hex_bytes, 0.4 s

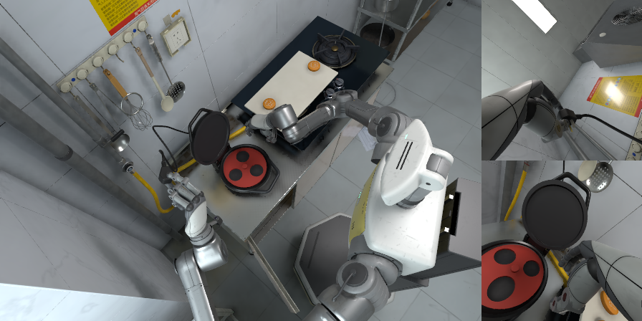R -52 1201 677, 0 100 0, -87 0 49, 64, tips 12 11 134, 25 92 136, 7 91 135, -11 43 71. L -261 729 295, -73 -33 60, -51 85 -15, 3, tips 18 -43 131, 17 -76 134, 7 -49 68, -11 -46 60. Base. Camera 1953, -10 90 42, 99 11 0

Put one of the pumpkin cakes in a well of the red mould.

3E56F174A7FE7FE88156E8008008008008008008008008008008008008077FB802800800800FFF800800800800800800800800800800800800800800800
